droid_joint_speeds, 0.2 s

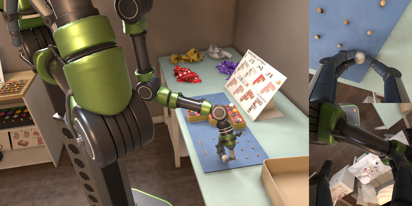R joints 29 79 128 20 115 -14, 234 -343 1599, 0 0 -100, 100 0 0, 126, tips 0 -75 146, 12 74 147, -12 74 147. L joints 7 -3 84 33 -56 122, 481 218 842, -2 1 -100, 78 -62 -2, 19, tips 0 18 146, 12 -18 147, -12 -17 147. Torso joints 791. Base. Camera 624 -626 1736, -42 71 -56, 89 45 -9

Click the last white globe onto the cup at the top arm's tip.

[0.00, 0.00, 0.00, 0.00, 0.00, 0.00, 0.00, 0.000, 0.000, 0.000, 0.000, 0.000, 0.000, 0.000, 0.000, 0.000, 0.00, 0.00, 0.00, 0.00, 0.00, 0.00, 1.00, 0.000, -0.083, -0.042, 0.000, 0.060, -0.027, 0.000, 0.060, -0.020, 0.000, 0.000, 0.000, 0.00]
